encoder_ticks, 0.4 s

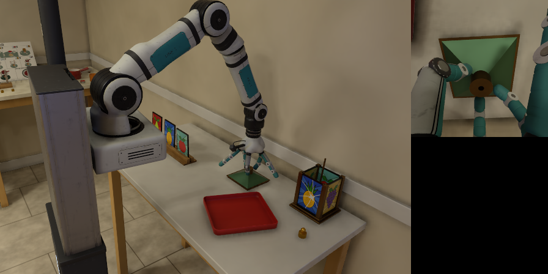R joints -4 52 99 0 29 -36, 595 38 914, 1 0 -100, 77 64 1, 45, tips 0 -31 147, 112 -37 130, 18 25 146, -18 25 147, -112 -37 129. Torso joints 845. Base. Camera -176 -884 1591, 47 78 -42, 87 -50 4
2003,2635,3176,2052,2375,1635,45,0,-31,147,112,-37,130,18,25,146,-18,25,147,-112,-37,129,845,0,0,2048

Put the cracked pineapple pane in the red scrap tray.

2026,2562,3218,2050,2408,1646,45,0,-31,147,114,-37,129,18,25,146,-18,25,147,-112,-37,129,845,0,0,2048
